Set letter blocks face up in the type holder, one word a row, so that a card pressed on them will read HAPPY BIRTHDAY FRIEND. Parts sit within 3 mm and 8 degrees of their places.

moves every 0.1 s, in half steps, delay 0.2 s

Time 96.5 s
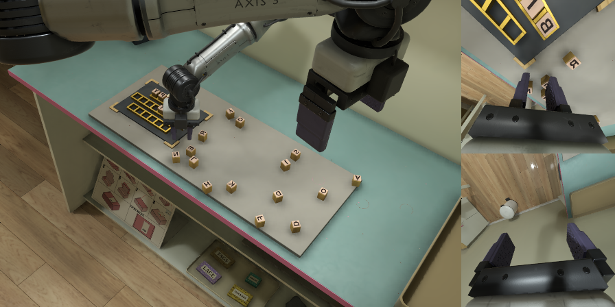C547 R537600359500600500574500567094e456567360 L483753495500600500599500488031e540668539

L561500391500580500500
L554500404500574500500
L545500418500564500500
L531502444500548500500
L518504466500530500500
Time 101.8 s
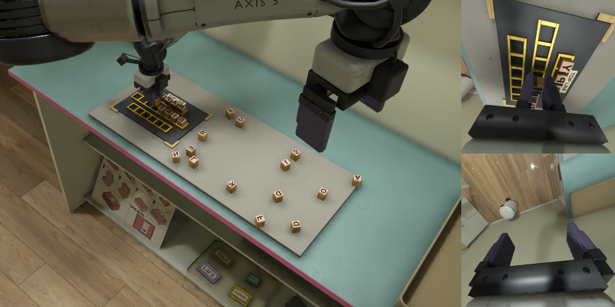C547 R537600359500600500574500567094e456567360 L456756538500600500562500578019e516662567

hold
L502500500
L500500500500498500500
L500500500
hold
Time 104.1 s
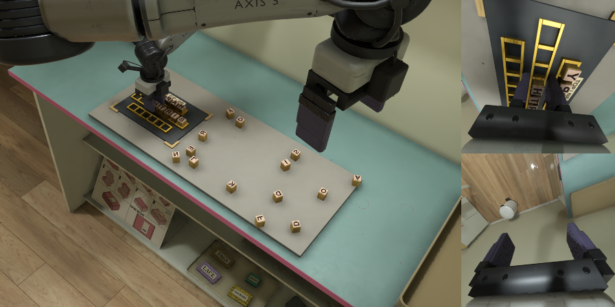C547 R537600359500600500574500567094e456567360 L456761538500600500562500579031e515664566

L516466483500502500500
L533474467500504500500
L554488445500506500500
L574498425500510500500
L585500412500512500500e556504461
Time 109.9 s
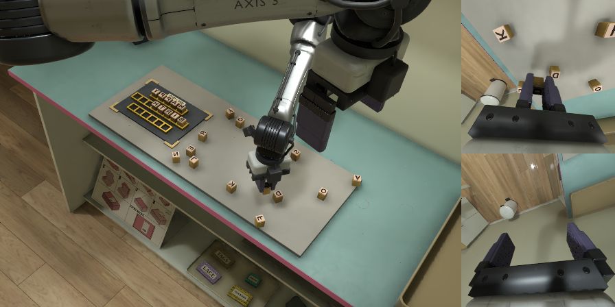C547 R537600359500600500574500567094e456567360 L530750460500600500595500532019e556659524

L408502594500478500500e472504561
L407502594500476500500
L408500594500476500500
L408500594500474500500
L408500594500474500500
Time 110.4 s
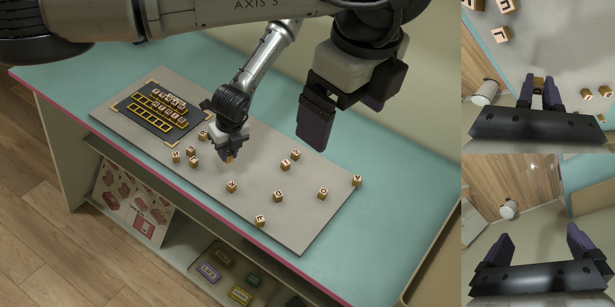C547 R537600359500600500574500567094e456567360 L503750488500600500585500552019e548660541

L408500594500476500500e457504550
L408500594500478500500e456502546
L408500594500478502500e450502548
L407500594500480502500e446502547
L408500594500484500500e445502543
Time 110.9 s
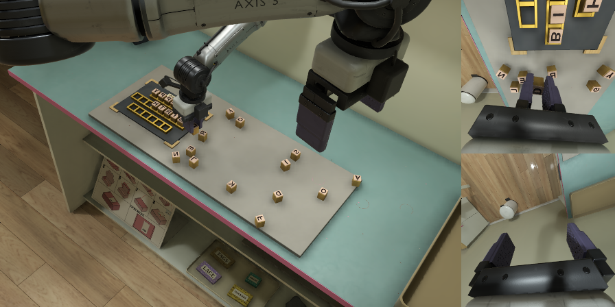C547 R537600359500600500574500567094e456567360 L479750513500600500572500570019e535661555

L408500594500486500500e443502542
L410500591502488500500e442502538
L418500583500490500500e446502532
L433500567500492500500e455500524
L455506549e467504515
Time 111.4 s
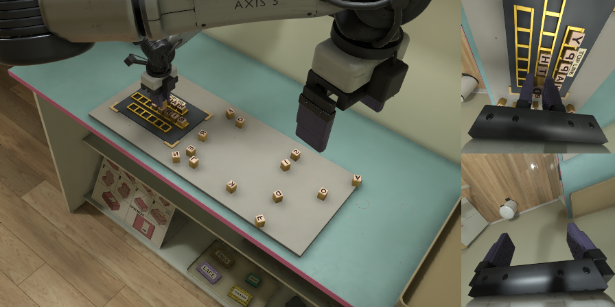C547 R536600359500600500574500567094e456567360 L458750535500600500564500577019e521661566

L472514528500498500500
L489526513
L495532503
L500530500
L500520500
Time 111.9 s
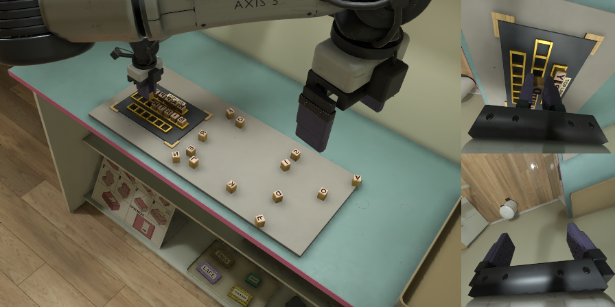C547 R537600359500600500574500567094e456567360 L451755542500600500562500578019e514663567

L502510500
hold
hold
hold
L500506500
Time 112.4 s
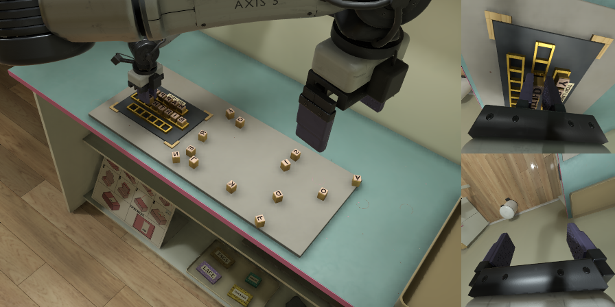C547 R537600359500600500574500567094e456567360 L451757542500600500562500578019e513664567

L500512500
L500516500
L500514500
L500510500
hold
hold
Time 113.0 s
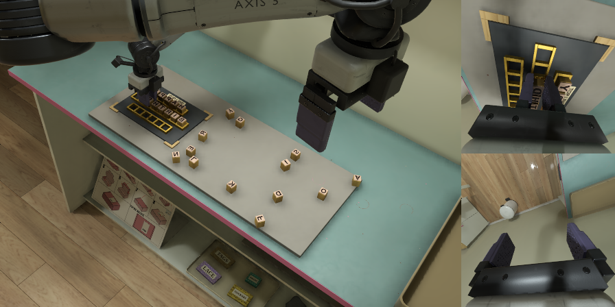C547 R537600359500600500574500567094e456567360 L451761542500600500562500578019e512666566

L500500498500500500512
hold
hold
hold
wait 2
L500498500
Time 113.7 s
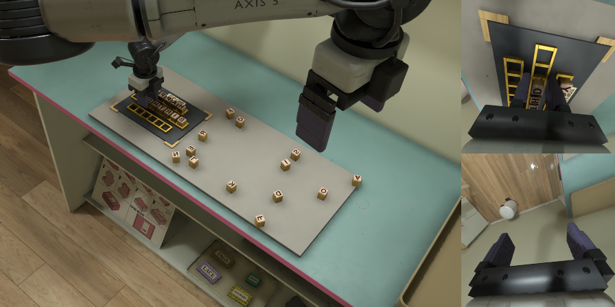C547 R537600359500600500574500567094e456567360 L451761542500600500562500578031e512666566

L500486500
L502472500
L514466497500498500500
L528468489e533480502
L554480476500498500500e548480494
L578494465500496500500e557478487
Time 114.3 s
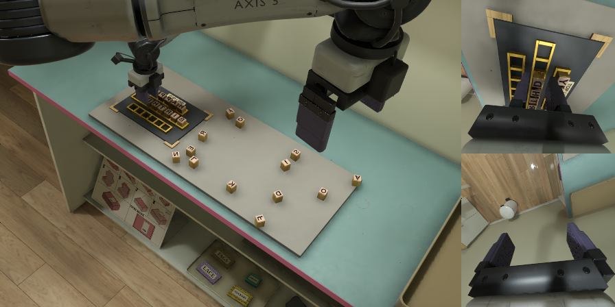C547 R536600359500600500574500567094e456567360 L454754541500600500561500579031e516662567

L600500456500494500500e564474485
L613500448500494500500e568470483
L618500447500494500500e567466481
L618500447500492500500e563466480
L618500447500490500500e559466479
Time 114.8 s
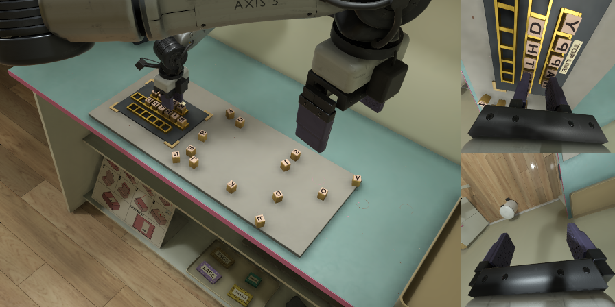C547 R537600359500600500574500567094e456567360 L477753530500600500558500581031e533655563

L620500446500488500500e552468478
L620500446500486500500e548468477
L618500447500486500500
L618500445500484500500
L618500447500484500500
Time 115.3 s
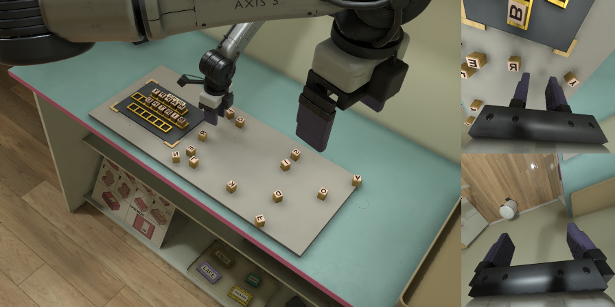C547 R537600359500600500574500567094e456567360 L511753514500600500548500588031e547647557

L620500446500484500500
L620500446500482500500
L618500447500484500500
L618500447500486500500e527496462
L618500445500486498500
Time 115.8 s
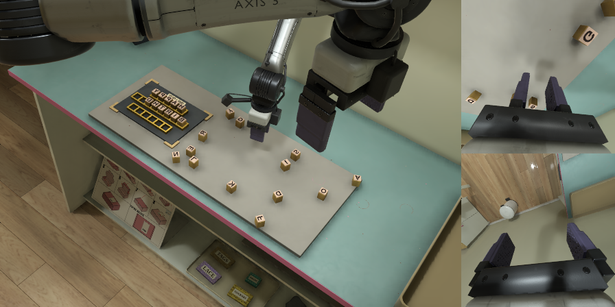C547 R537600359500600500574500567094e456567360 L540753501499600500535500594031e554643550

L620500444500488498500
L617500447500490500500
L620498446500490500500
L618498447500492500500
L615500448500494500500
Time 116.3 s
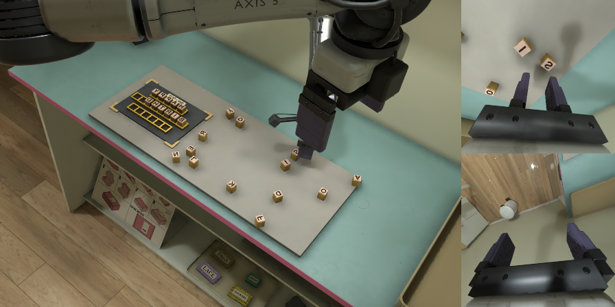C547 R537600359500600500574500567094e456567360 L572753487500600500525500597031e560646538

L603500453500494498500
L585500462
L559504474502498500500
L537506484502498500500
L516510492
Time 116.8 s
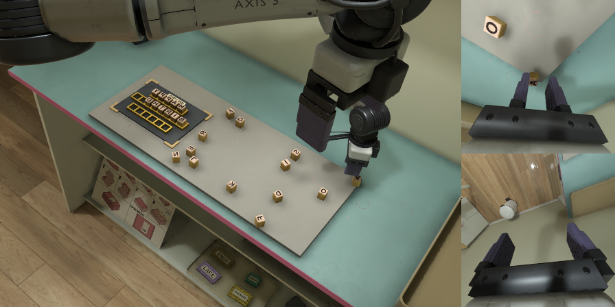C547 R537600359500600500574500567094e456567360 L599753474499600500520500598031e561652521

L504510499e501502487
hold
L500502500
hold
hold
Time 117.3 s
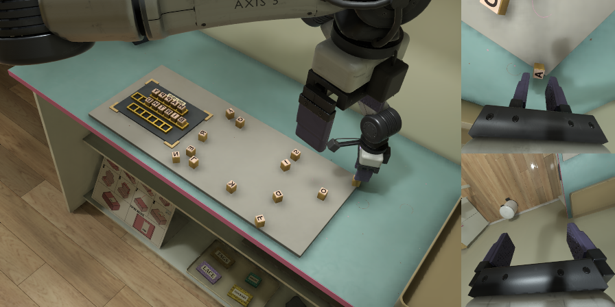C547 R537600359500600500574500567094e456567360 L602755473500600500519500598031e561653518

hold
hold
L500508502
L500516502
L498526500
L500530500
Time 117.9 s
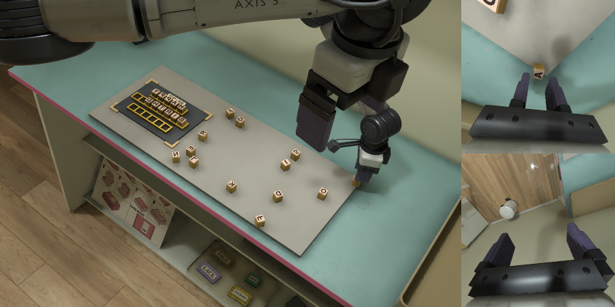C547 R537600359500600500574500567094e456567360 L602757473500600500519500598031e561655516

L500526498
L500516498
hold
hold
L502500501500500500469
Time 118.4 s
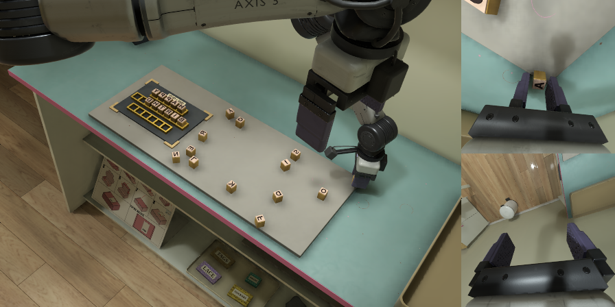C547 R537600359500600500574500567094e456567360 L601762473500600500519500598031e559659512

hold
L500500500
hold
hold
hold
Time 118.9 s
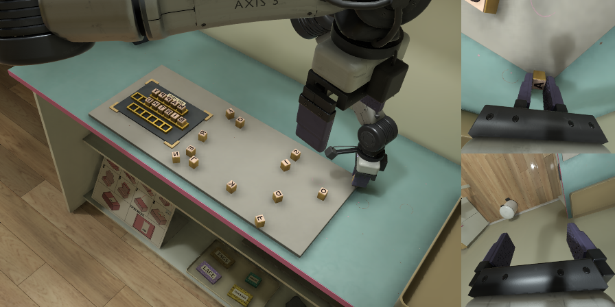C547 R537600359500600500574500567094e456567360 L601762473500600500519500598019e559659512

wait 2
L500486500
L498470500
L497450503500504498500
L485442506500510500500
L465454517500526502500
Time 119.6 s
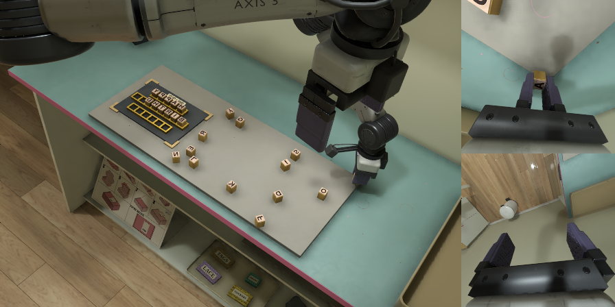C547 R537600359500600500574500567094e456567360 L601756473500600500520500598019e561654518

L441476528499542502500
L413492539500558500500e501464562
L397498547500570500500
L389500551500574502500
L384502555500576502500
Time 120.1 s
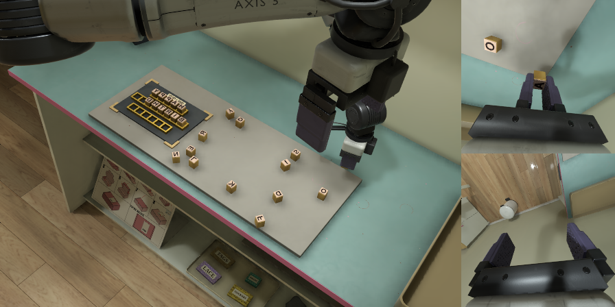C547 R537600359500600500574500567094e456567360 L587749480501600500553499585019e562644534

L382502555500576502500
L382502555500578502500
L383500553500578500500
L382500553500576500500
L382500553500576502500
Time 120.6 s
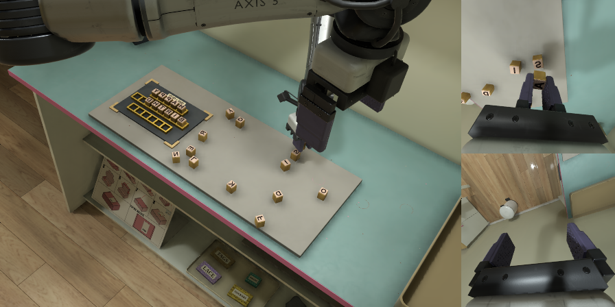C547 R537600359500600500574500567094e456567360 L553750496500600500597499523019e559639546

L384502555500576502500
L386502554500576500500e487508514
L383500553500576500500e486516508
L383500553500576500500
L382500555500576502500
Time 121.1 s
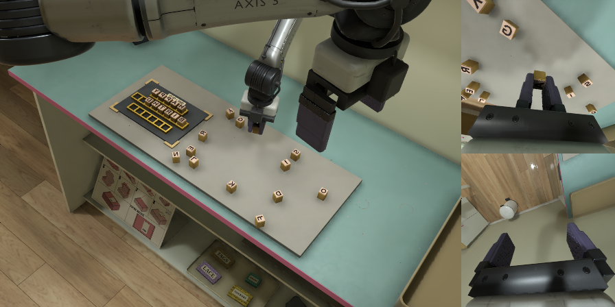C547 R537600359500600500574500567094e456567360 L525750509500600500592500461019e555640551

L382500553500576502500
L383500553500576500500
L383500553500574500500
L384500555500576500500e465556491
L384502555500576500500e459562486
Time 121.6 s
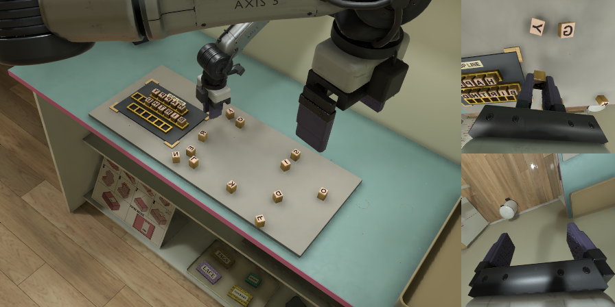C547 R537600359500600500574500567094e456567360 L494750524500600500544500410019e547651552

L383500553500576500500e450566484
L382500555502576500500
L387500552500574500500
L400500546500568502500e432548501
L417500538500560500500e437536506
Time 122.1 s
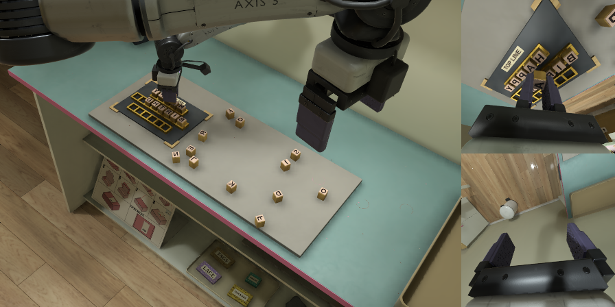C547 R536600359500600500574500567094e456567360 L460750539500600500469500405019e533668549

L441506528500542500500e449524509
L463514516500526500500e464514511
L486526508e477508506
L497534503
L500530500
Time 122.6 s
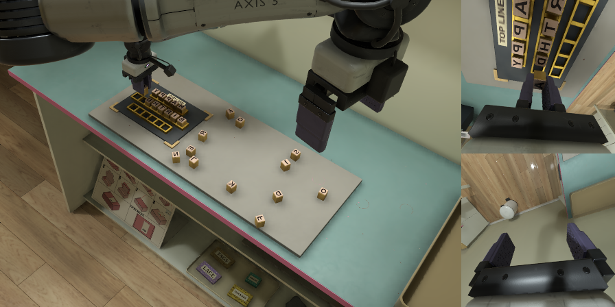C547 R537600359500600500574500567094e456567360 L446752546500600500439500421019e521674551

L502520500
hold
L502502500500502500500
hold
hold
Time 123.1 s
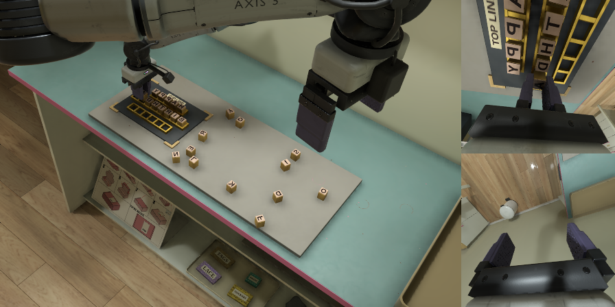C547 R537600359500600500574500567094e456567360 L446757546500600500438500421019e520675550

L498506499
L498514499
L498516500
L500516500
L500510500
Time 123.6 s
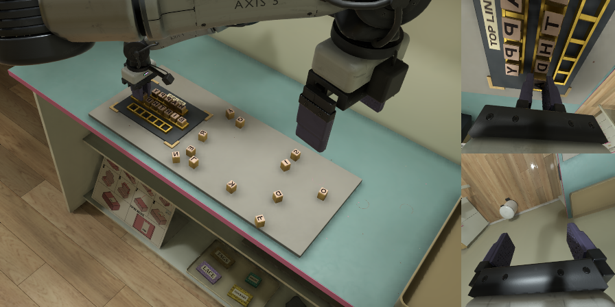C547 R537600359500600500574500567094e456567360 L446759546500600500438500421019e519676549

hold
hold
L500502500500500500512
hold
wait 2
L500500500
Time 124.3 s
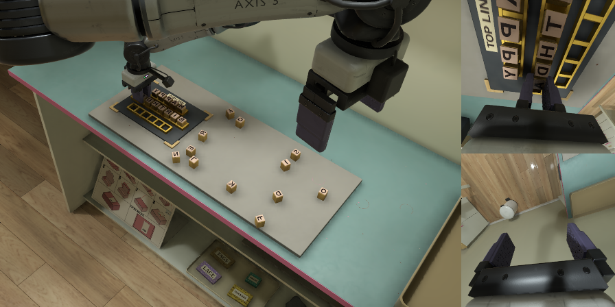C547 R537600359500600500574500567094e456567360 L446761546500600500438500421025e518676549

hold
L500492500
L500478500
L508468500500496500500
L522464496500488500500
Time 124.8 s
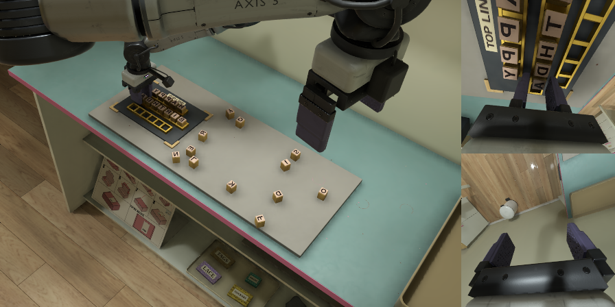C547 R537600359500600500574500567094e456567360 L446760546500600500438500421031e519676549

L546472492500478500500
L574486489500464500500
L600498487500450500500
L620502484500440500500e570434517
L629500479500434500500e570428515
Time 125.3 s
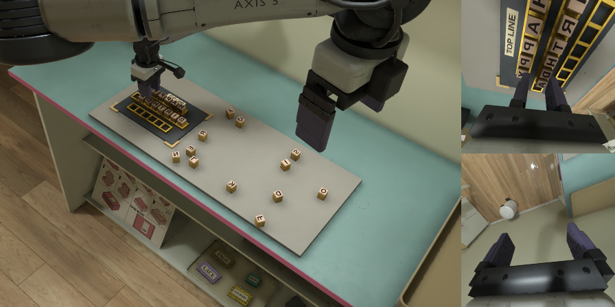C547 R537600359500600500574500567094e456567360 L461753544500600500461500408031e531665554

L631500479500432500500e562424515
L629500481500432500500e553424513
L629500481500434500500e544430511
L624500483500438500500e537438507
L608500485500446498500e530450505
